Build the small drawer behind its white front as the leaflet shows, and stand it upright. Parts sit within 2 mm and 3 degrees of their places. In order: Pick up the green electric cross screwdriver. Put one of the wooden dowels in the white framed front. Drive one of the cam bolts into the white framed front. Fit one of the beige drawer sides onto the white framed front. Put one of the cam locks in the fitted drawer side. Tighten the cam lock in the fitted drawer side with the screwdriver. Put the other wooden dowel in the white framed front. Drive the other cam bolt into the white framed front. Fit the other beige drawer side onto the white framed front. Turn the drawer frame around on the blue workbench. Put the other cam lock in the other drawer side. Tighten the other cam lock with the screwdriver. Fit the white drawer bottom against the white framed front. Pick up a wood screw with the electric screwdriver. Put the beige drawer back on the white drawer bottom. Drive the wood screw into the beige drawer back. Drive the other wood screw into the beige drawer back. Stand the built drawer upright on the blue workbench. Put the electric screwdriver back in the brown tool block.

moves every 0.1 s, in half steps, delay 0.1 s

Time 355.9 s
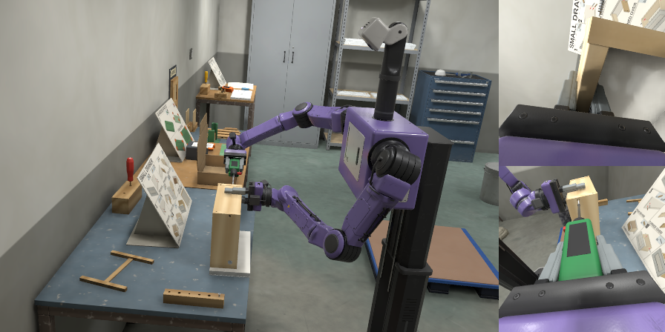C519 R496667712500523403400500500046e567613751 L490666647400500500500600500019e583669572

R501498494
R501498490
R501496487
R501496487
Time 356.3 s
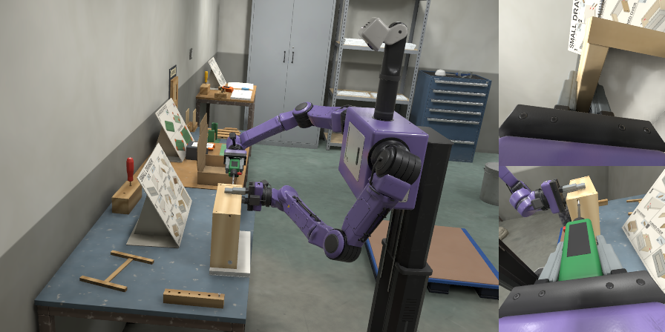C519 R496667712500523403400500500046e568612751 L490666647400500500500600500019e583669572

R501496487
R501498487
R500498486
R500498486
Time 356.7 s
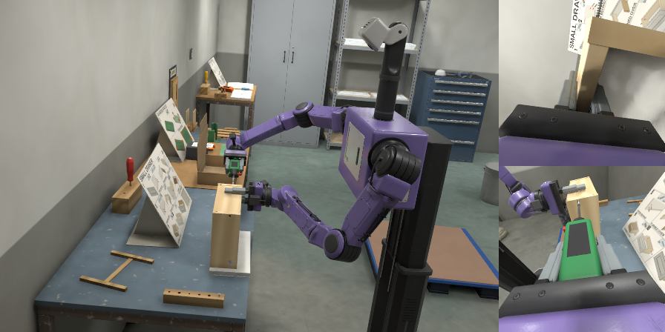C519 R496667709500523403400500500046e568612751 L490666647400500500500600500019e583669572

R501496487
R501496487
hold
hold
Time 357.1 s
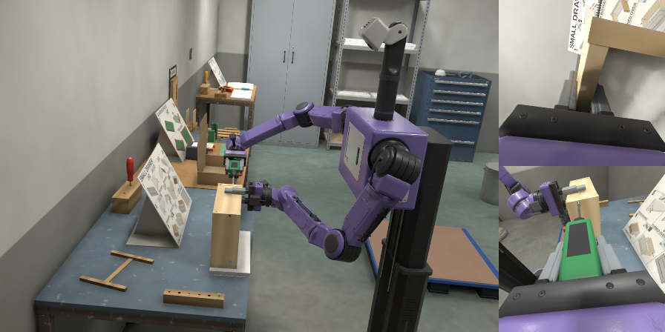C519 R496667707500523403400500500046e568612751 L490666647400500500500600500019e583669572

R500498500
hold
hold
hold
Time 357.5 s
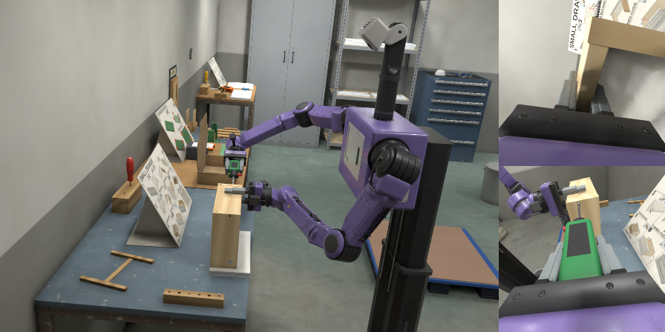C519 R496666707500523403400500500046e568612751 L490666647400500500500600500019e583669572

hold
hold
hold
R500498493
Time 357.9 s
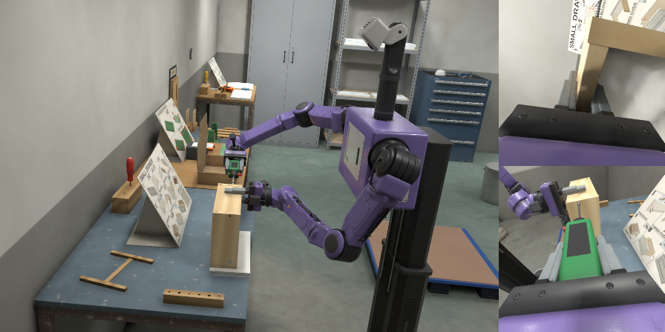C519 R496667707500523403400500500046e568612751 L490666647400500500500600500019e583669572

R501498487
R500498481
R500498478
hold
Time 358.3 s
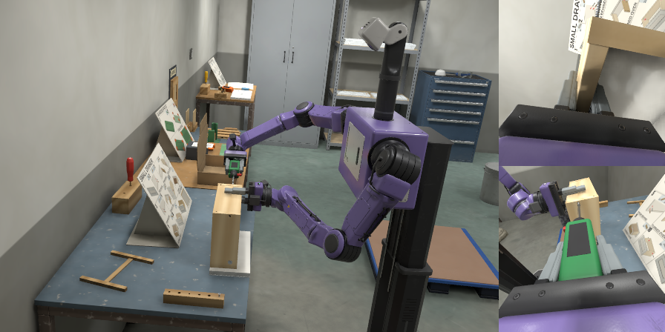C519 R496667707500523403400500500046e569612752 L490665647400499500499600500019e583669572

R501498483
hold
R501496483
R500496481
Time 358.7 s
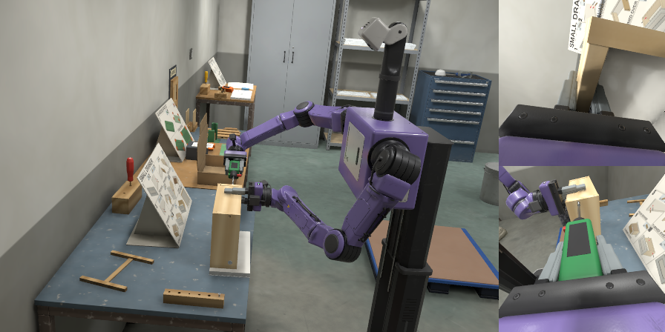C519 R496667707500524403400500500046e569612752 L490666646400500499500600500019e583669572

R501496480
hold
hold
R500496481
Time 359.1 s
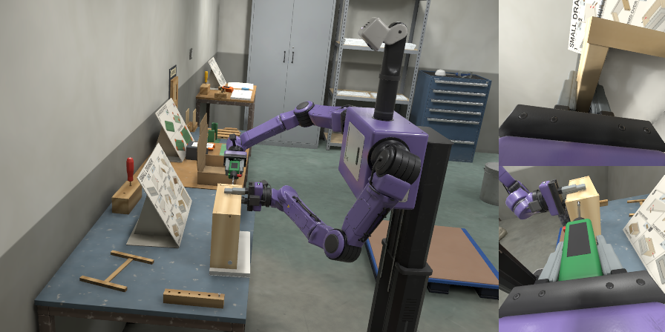C519 R496667706500524403400500500046e569612752 L490666646400500499500600500019e583669571

R500496481
hold
R500496481
hold
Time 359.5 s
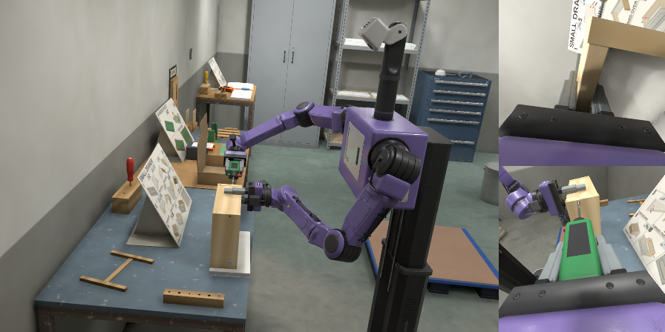C519 R496667706500524403400500500046e569612752 L490666646400500499500600500019e583669571

R500496481
hold
hold
hold
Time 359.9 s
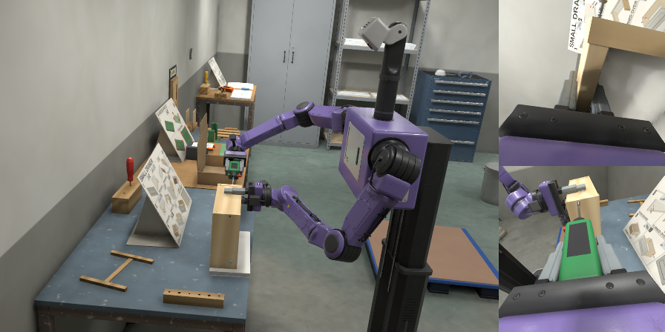C519 R496667706500524403400500500046e569612752 L490666646400500499500600500019e583669571

hold
hold
hold
R501496480
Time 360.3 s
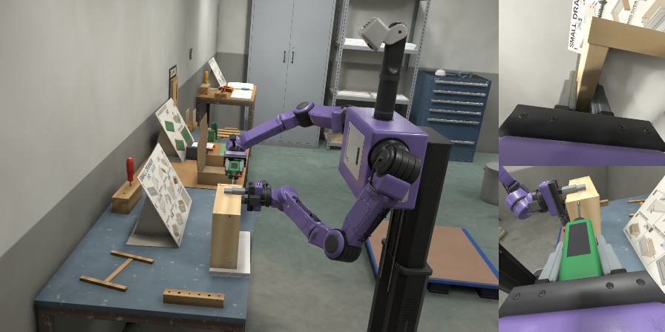C519 R496667706500524403400500500046e569612752 L490666646400500499500600500019e583669572

R501496476
R501496473
hold
R500496471
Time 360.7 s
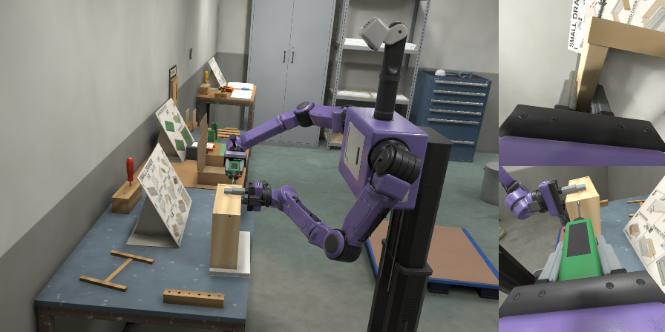C519 R496667705499524403400500500046e569612752 L490666646400500499500600500019e583669571

hold
R500496471
hold
R500496471
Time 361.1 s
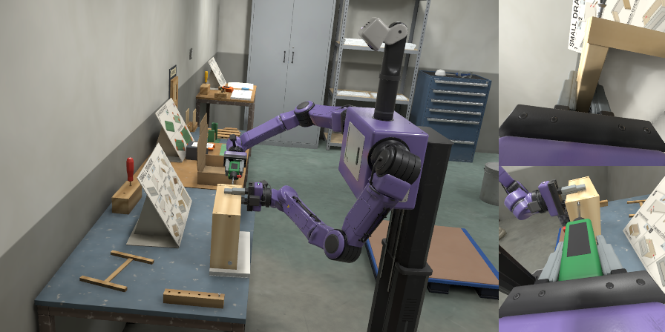C519 R496667705499524403400499501046e569611752 L490666646400500499500600500019e583669571

R500496471
R500496471
R500496471
R500496471
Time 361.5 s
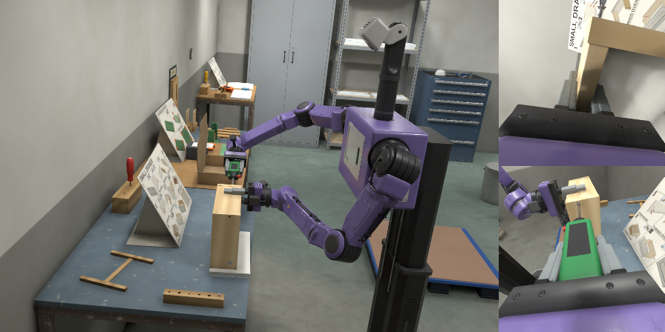C519 R496667704499524403400499501046e569611752 L490666646400500499500600500019e583669571

R500496471
R500496471
R500496471
R500496471
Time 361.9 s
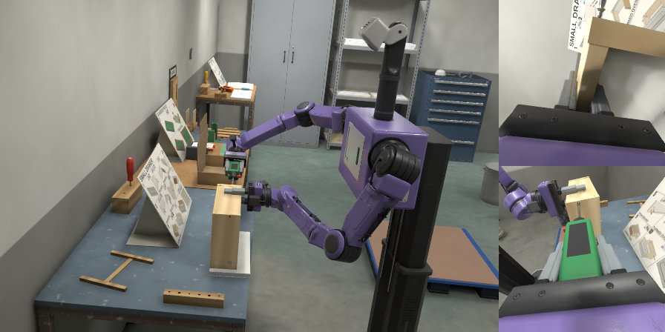C519 R496667704499524403400499501046e569611752 L490666646400500499500600500019e583669571

R501496468
hold
hold
hold
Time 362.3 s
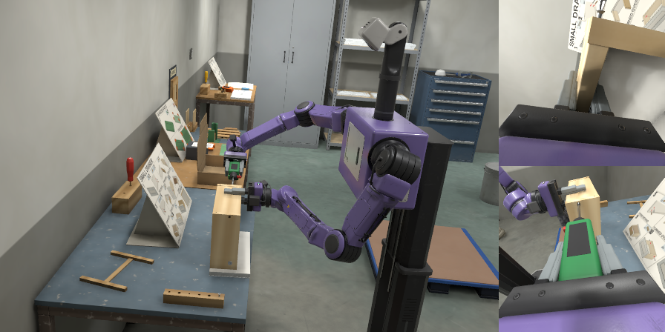C519 R496667703499524403400499501046e569611752 L490666645400500499500600500019e583669571

hold
R500496471
R500496471
R500496471
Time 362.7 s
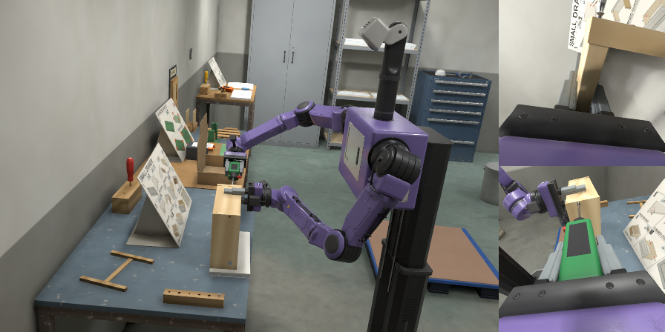C519 R496667703499524403400499501046e569611752 L489666645400500499500600500019e583669571

R502496470
hold
R500496471
hold
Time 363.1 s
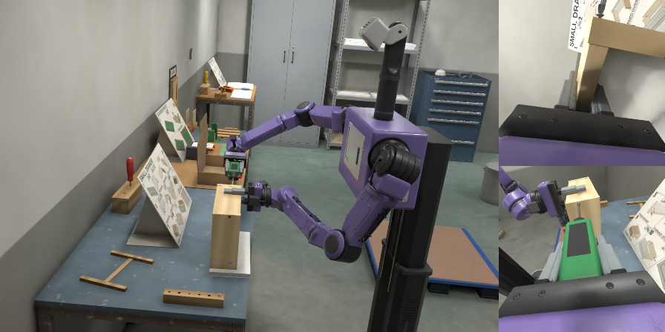C519 R496667703499524403400499501046e569611752 L489666645400500499500600500019e583669571

hold
hold
hold
hold
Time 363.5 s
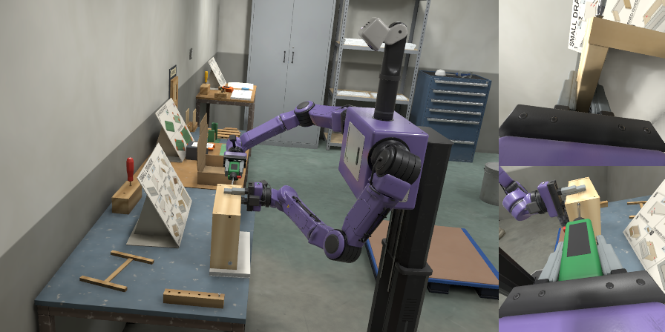C519 R496667702499524403400499501046e569611752 L489665645400500499500600500019e583669571

hold
hold
R502496470
R501496468
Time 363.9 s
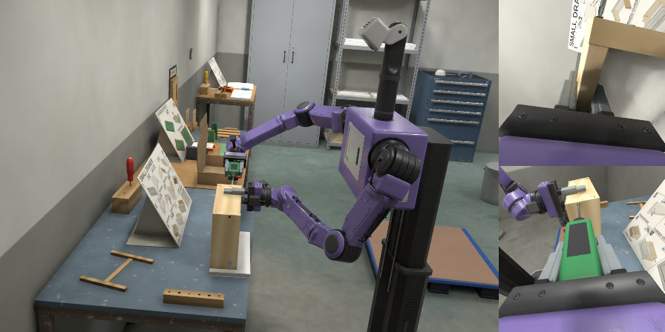C519 R496667702499524403400499501046e569611752 L489665645400500499500600500019e583669571

R501496466
hold
hold
R501498466
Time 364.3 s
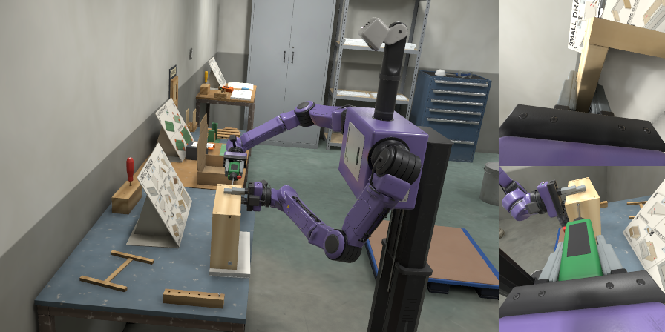C519 R496667702499524403400499501046e569611752 L489665645400500499500600500019e583669571

hold
hold
R501496468
hold
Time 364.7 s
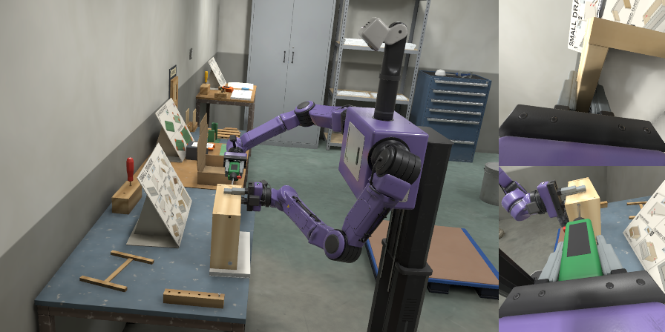C519 R496667702499524403400499501046e569611752 L489665645400500499500600500019e583669571

hold
hold
hold
hold
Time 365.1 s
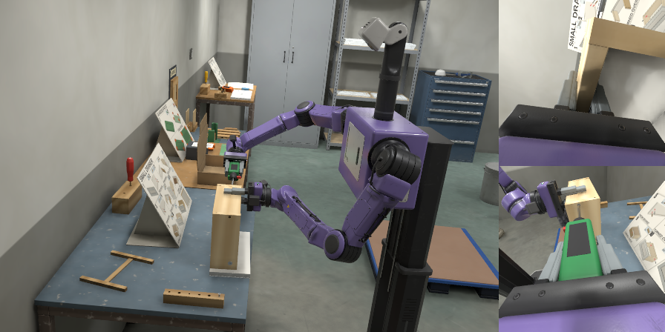C519 R496667701499524403400498501046e569611752 L489665645400500499500600500019e583669571

hold
R501498468
R501498466
hold
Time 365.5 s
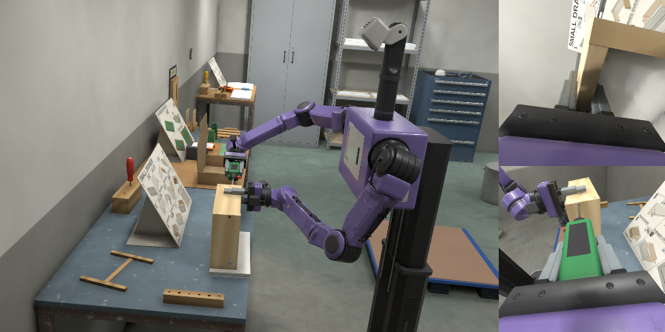C519 R496667701499524403400498501046e569611752 L489665645400500499500600500019e583669571

hold
hold
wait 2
R502496477
R501496490
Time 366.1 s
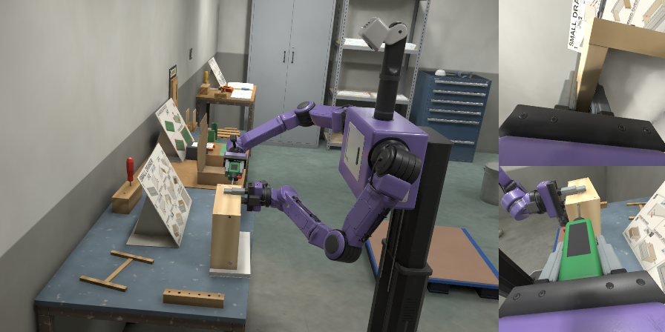C519 R496667701499524403400498501046e569611752 L489665645400500499500600500019e583669571

R501496509
R503496529 L505500511499502503526
R503492548499498498500
R501480557501500502500
